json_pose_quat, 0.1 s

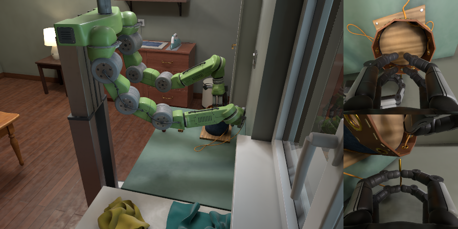R 696 62 938, 35 79 -50, 20 46 86, 0, tips 18 -8 130, 18 7 131, -18 6 131, -18 -7 131. L 595 100 967, 17 -8 -98, 41 91 0, 10, tips 19 13 147, 18 -13 146, -18 -13 146, -18 13 147. Base. Camera 441 -1184 1638, -8 87 -49, 100 9 0
{"right": {"position": [0.696, 0.062, 0.938], "rotation": [0.104, 0.180, 0.848, 0.488], "gripper": 0.000, "thumb": [0.018, -0.008, 0.130], "index": [0.018, 0.007, 0.131], "middle": [-0.018, 0.006, 0.131], "ring": [-0.018, -0.007, 0.131]}, "left": {"position": [0.595, 0.100, 0.967], "rotation": [0.092, 0.210, 0.973, -0.020], "gripper": 0.010, "thumb": [0.019, 0.013, 0.147], "index": [0.018, -0.013, 0.146], "middle": [-0.018, -0.013, 0.146], "ring": [-0.018, 0.013, 0.147]}, "base": [0.000, 0.000, 0.000]}

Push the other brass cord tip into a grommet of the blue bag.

{"right": {"position": [0.694, 0.063, 0.934], "rotation": [0.104, 0.181, 0.848, 0.488], "thumb": [0.018, -0.001, 0.125], "index": [0.018, -0.004, 0.124], "middle": [-0.018, -0.007, 0.123], "ring": [-0.018, 0.005, 0.124]}, "left": {"position": [0.596, 0.100, 0.946], "rotation": [0.095, 0.210, 0.973, -0.019], "index": [0.018, -0.013, 0.147], "middle": [-0.018, -0.013, 0.147]}}
